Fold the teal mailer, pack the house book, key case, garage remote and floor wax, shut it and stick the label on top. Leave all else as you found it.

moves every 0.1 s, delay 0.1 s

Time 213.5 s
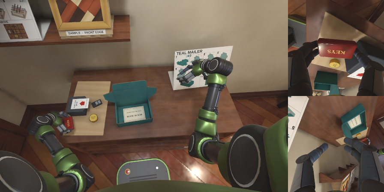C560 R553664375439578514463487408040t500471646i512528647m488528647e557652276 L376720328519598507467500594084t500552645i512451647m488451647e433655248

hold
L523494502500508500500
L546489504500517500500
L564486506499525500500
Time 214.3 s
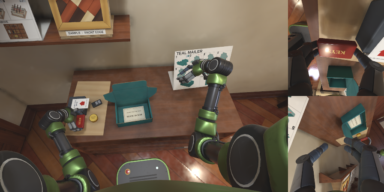C560 R553664375439578514463487408040t500471646i512528647m488528647e557652276 L398715329519598499497501600084t500552645i512451647m488451647e438656242

L565493500502539503500
L565495499502540503500
L565495499503541503500
L564496499504541503500
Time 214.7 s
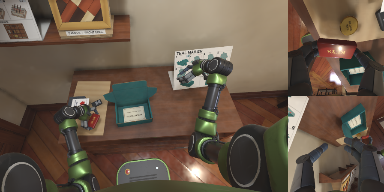C560 R553664375439578514463487408040t500471646i512528647m488528647e557652276 L420713329513599493539501592084t500552645i512451647m488451647e441656238

L564496499504542503500
L564495501503540502500
L564494505502538500500
L564492511499534498500
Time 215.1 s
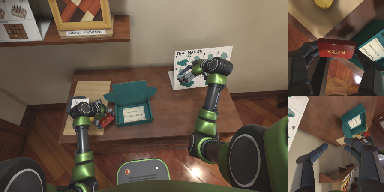C560 R553664375439578514463487408040t500471646i512528647m488528647e557652276 L440712329505600493576501565084t500552645i512451647m488451647e440656236

L564492517496530497500
L562492522494526496500
L559495524492522496500
L549504522493518497500
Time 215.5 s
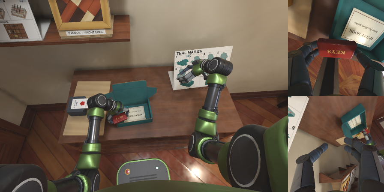C560 R553664376439578514463487408040t500471646i512528647m488528647e557652276 L461710333503599488594501534084t500552645i512451647m488451647e440656247

L538514517494513498500
L524528511496508498500
L513537505
R499499498 L504540502
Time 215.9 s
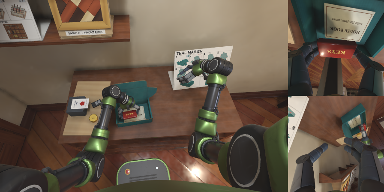C560 R553664375439578514463487408040t500471646i512528647m488528647e557652275 L475714339502598480599501517084t500552645i512451647m488451647e442653261

L500538500
L499531500
L500525499
L500515499
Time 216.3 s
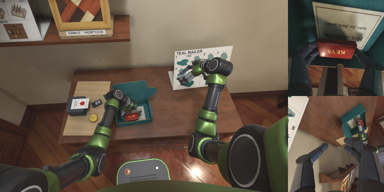C560 R553664375439578514463487408040t500471646i512528647m488528647e557652275 L477727340503598479599500516084t500552645i512451647m488451647e443652265

hold
hold
hold
hold
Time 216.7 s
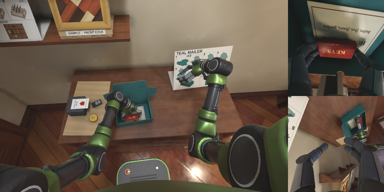C560 R553664375439578514463487408040t500471646i512528647m488528647e557652275 L477730340503598480599500516084t500552645i512451647m488451647e443652266

hold
L499500499
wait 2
L499500499t500488500i500508500m500511500
Lt500499500i500500501m500500501
Lt500501500i500498500m500498500
Lt500502500i500497500m500497500
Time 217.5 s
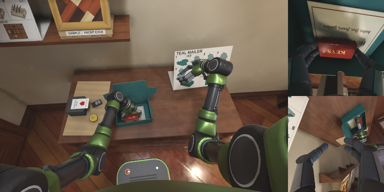C560 R553664375439578514463487408040t500471646i512528647m488528647e557652276 L477730340503598480599500516087t500553645i512450647m488450647e443652266

Lt500503500i500496500m500497500
Lt500506500i500493500m500494500
Li500492500m500494500
Lt500503501i500493500
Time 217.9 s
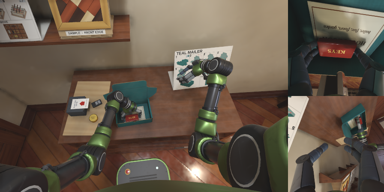C560 R553664375439578514463487408040t500471646i512528647m488528647e557652275 L477731339503598480599500516096t500558645i512445647m488445647e443652266

Li500498500
Li500501500
L500491499t500499500
L500477499
L499461498500501500500
